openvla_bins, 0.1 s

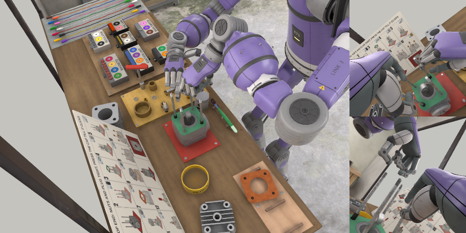R 10 -73 941, 1 100 1, -12 2 -99, 6, tips 15 32 124, 15 63 126, 6 43 74, -10 40 66. L 70 -78 880, 14 58 80, 90 -41 14, 16, tips 17 -25 107, 17 -69 107, 6 -44 74, -10 -41 66. Base. Camera 891, -11 -59 -80

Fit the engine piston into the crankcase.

129 124 131 128 128 128 14 128 128 128 128 128 128 128 128 128 128 128 128 128 129 122 132 130 133 43 128 128 128 128 128 128 128 128 128 128 128 128 128 128 128
